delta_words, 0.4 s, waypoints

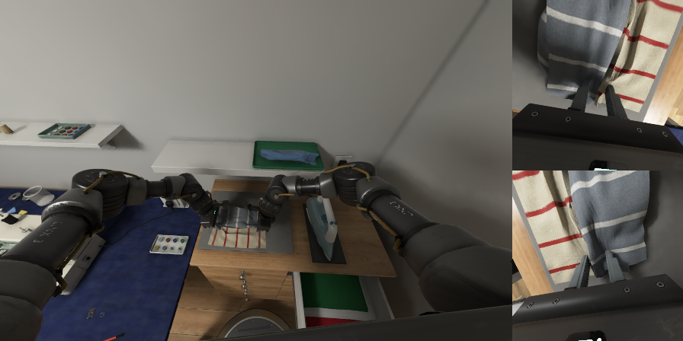R 13 747 379, -22 97 6, 6 -5 100, 30. L -176 747 391, 23 97 2, -6 3 -100, 30. Base. Head -5 45. Camera 1635, 0 71 71, 100 0 0

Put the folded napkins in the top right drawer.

R right 1 down 3 away 6 tipaway 0 close 11 L down 2 away 6 tipaway 0 close 12 B500500500 E499500
